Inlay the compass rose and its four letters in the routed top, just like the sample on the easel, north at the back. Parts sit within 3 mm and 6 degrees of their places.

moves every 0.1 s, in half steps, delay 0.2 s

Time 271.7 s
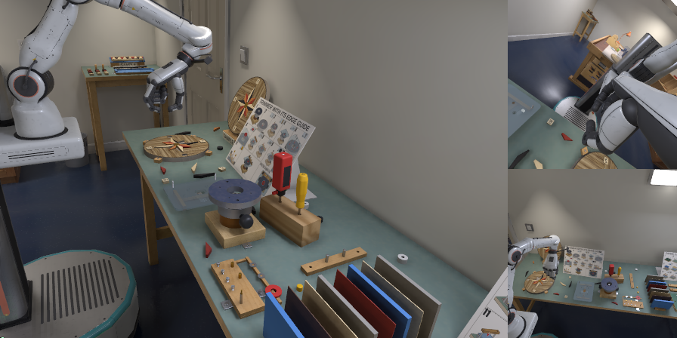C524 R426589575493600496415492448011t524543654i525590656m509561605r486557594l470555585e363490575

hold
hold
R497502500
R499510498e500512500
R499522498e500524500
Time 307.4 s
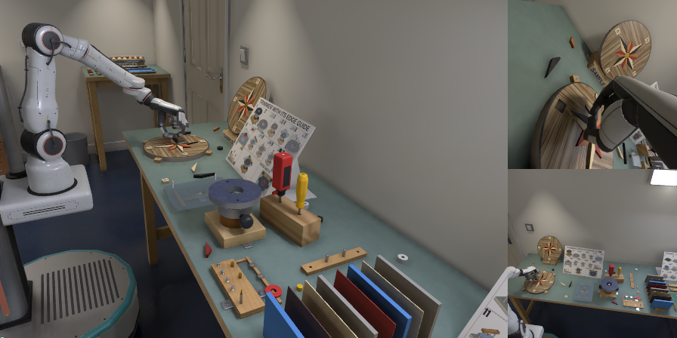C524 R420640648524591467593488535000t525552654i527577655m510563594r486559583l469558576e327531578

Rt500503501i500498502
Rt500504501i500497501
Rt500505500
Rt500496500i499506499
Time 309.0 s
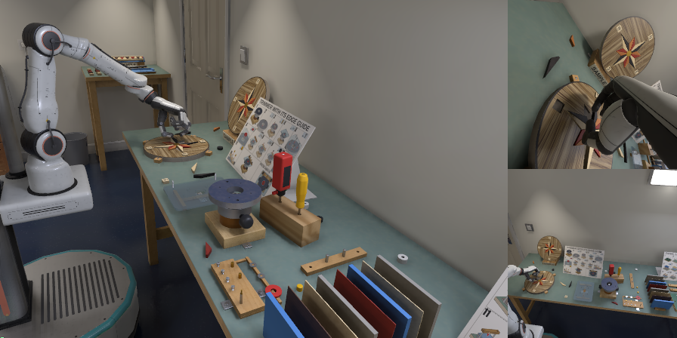C524 R421638647520592468593492535011t524544655i525590657m509562606r486557593l470555585e327531578

R532498414515506504500
R536496402517508503500
R539498395517508503500
R541498391518508505500
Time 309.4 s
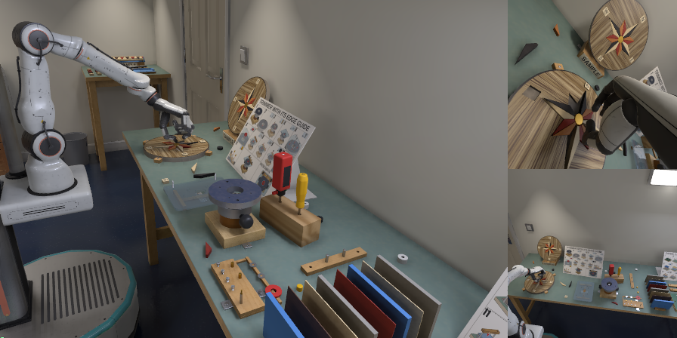C524 R427638632516596475595492530011t525544655i525590657m509562606r486557593l470555585e323530570

R541496391518510505500
R540496394517510503500
R538498400516508501500
R531500412513508501500
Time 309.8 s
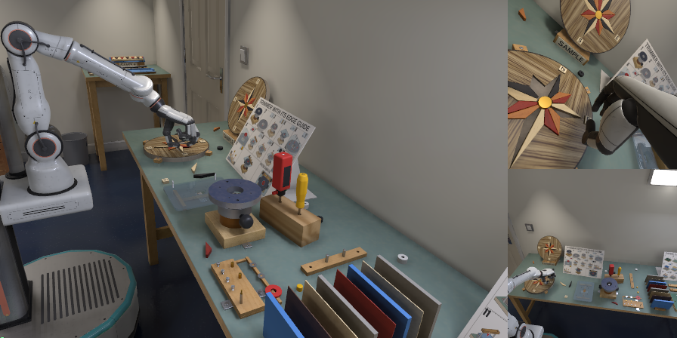C524 R436637610511599488597492523011t525544655i525590657m509562606r486557593l470555585e316530563

R527500427510506500500
R522502438507506500500
R519508450506504501500
R514512461506502501500
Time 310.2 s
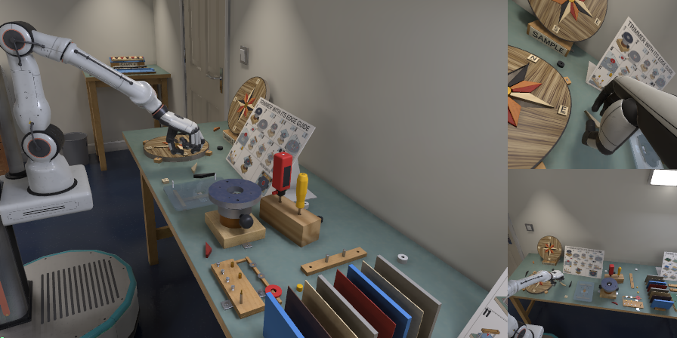C524 R443638593509600497598491517011t525544655i525590657m509562606r486557593l470555585e315530564

R509516471504502499500
R507518478
R504516488500502500500
R501510494
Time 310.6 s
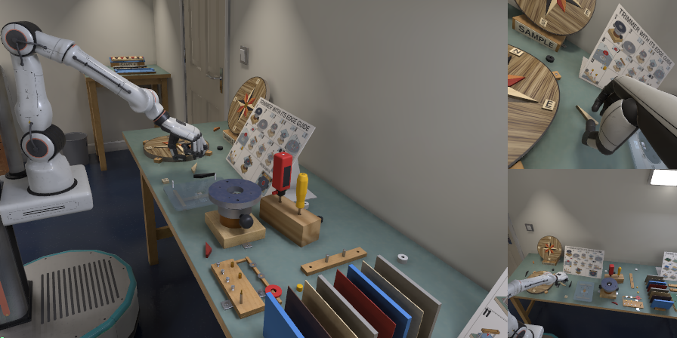C524 R446641586509600501598491515011t525544655i525590657m509562606r486557593l470555585e318530564

R499506498
R499502498
hold
hold
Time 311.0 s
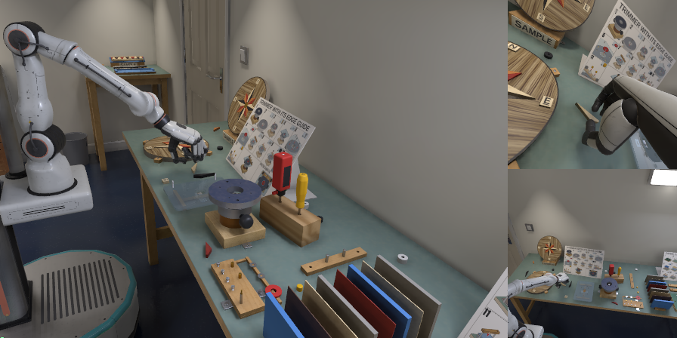C524 R446643584509600501599491514011t525544655i525590657m509562606r486557593l470555585e320530564

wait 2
R498498501
hold
R498500501
R498500501
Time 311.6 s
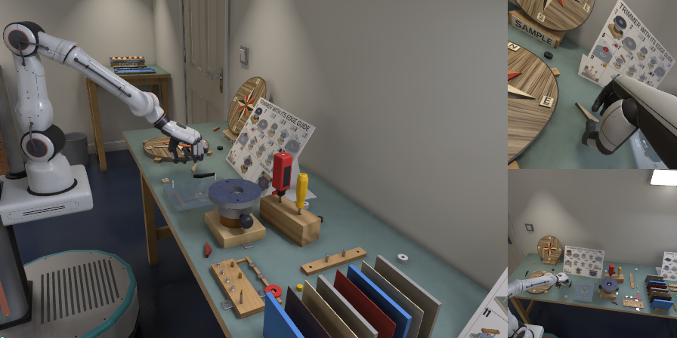C524 R446643584509600501599491514011t525544655i525590657m509562606r486557593l470555585e320530564

hold
hold
R508504494
R521512488502500499500
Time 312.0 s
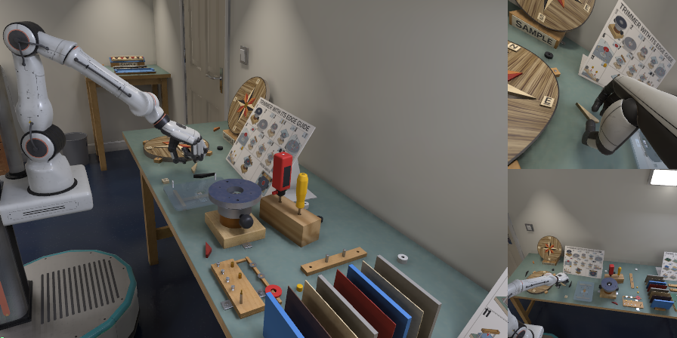C524 R446643585509600501599491514011t525544655i525590657m509562606r486557593l470555585e320530564

R521516488
R510518493
R502514499
R500510500
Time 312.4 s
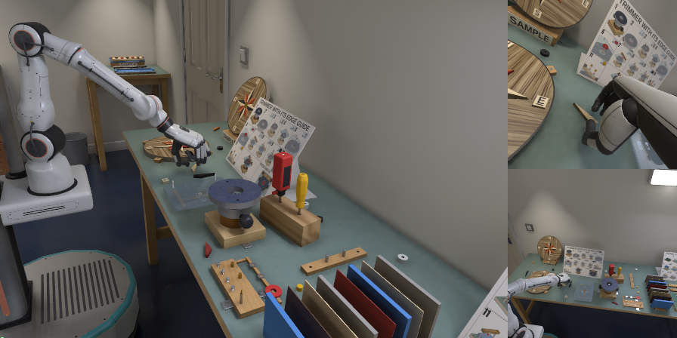C524 R449646583509600502599491514011t525544655i525590657m509562606r486557593l470555585e324530565

R500506500
hold
hold
Rt500503500i500498500
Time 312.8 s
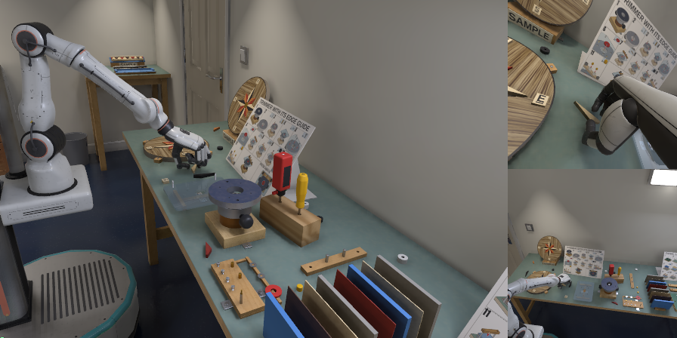C524 R450648583509600502599491514011t525544655i525590657m509562606r486557593l470555585e326530565

Rt500507500i501495500
Ri501495500
Rt500503500i501494500
Rt500502500i500494500
Ri500494500
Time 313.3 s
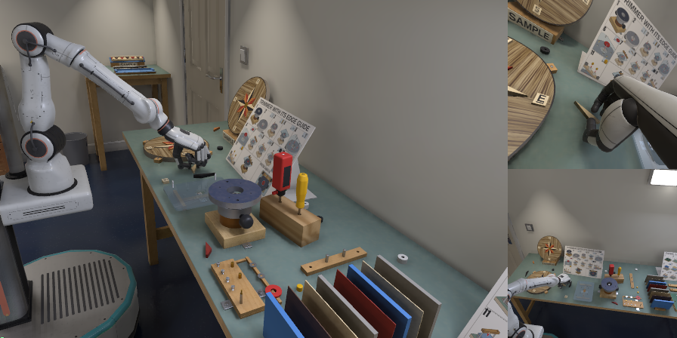C524 R450648583509600502599491514003t525550655i526586657m509562606r486557593l470555585e326530565

Rt500503500i501494500
Rt500500499i500498498m500500499l500500499
Rm500500497r500500498l500500497
Rm500500496r500500496
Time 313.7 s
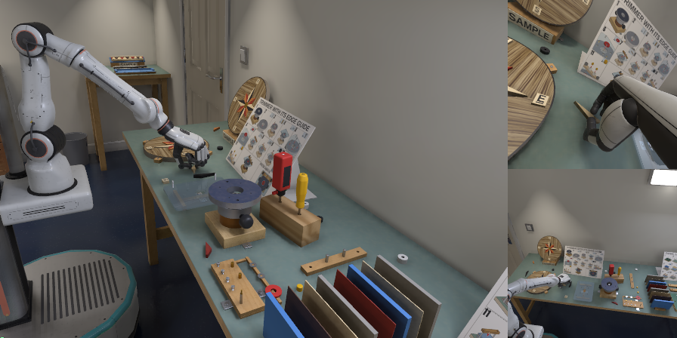C524 R450648583509600502599491514000t525550655i526581658m509562605r486557593l470555585e326530565

Rm500500496l501501497
Ri500499500m500500497r500501497l501501498
hold
Rt500502499m500500499l500500499
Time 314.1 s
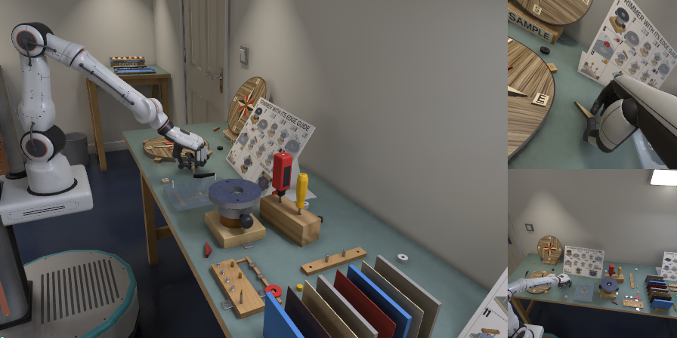C524 R450648583509600502599491514001t524549655i526581656m509562601r486557590l470556582e326530565

R499494498t500503499i500498499m500500498r500500499l500500499
R499486498r500500498l500500498
R498480501m500500498
R498478504500502500500r500501498
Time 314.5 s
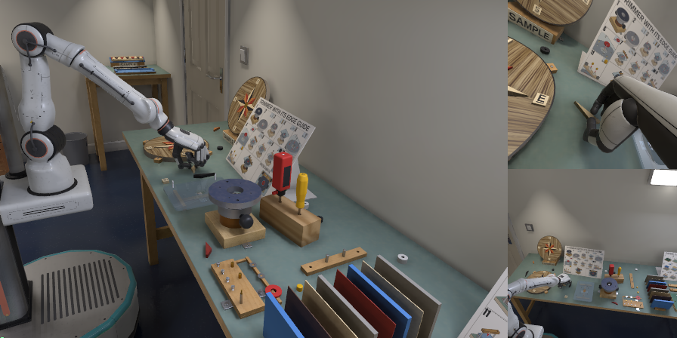C524 R450648583509600502599491514000t524550654i526581657m509562599r486558588l470557580e326530565

R496478508500504500500m500500499
R495478511500506500500
R495482513500508500500
R495484518500508500500
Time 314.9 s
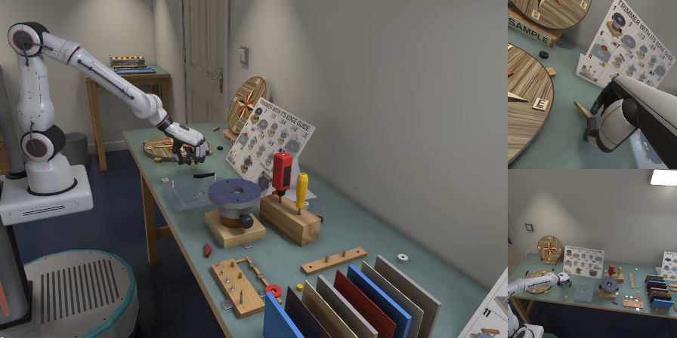C524 R449643584509600502599491513000t524550654i526581657m509562597r486559586l469557578e323530565

R493484522500510500500
R491486526500514500500
R490488531498516501500
R489488537500518503500
